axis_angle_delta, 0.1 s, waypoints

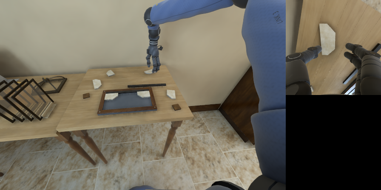R 918 -173 57, -1 1 -100, -94 -35 1, 72, tips 0 -48 176, 15 46 177, -15 46 177. Base. Head -6 43. Camera 140 -12 484, 73 -8 -68, -11 -99 0

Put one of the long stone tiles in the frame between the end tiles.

position: 1.9 -0.6 -1.2; rotation: -0.34 -0.36 0.87 1.0; gripper: 7.2; thumb: 0.0 0.0 0.0; index: 0.0 0.0 0.0; middle: 0.0 0.0 0.0
base: 0.0 0.0 0.0
head: 0.3 0.0
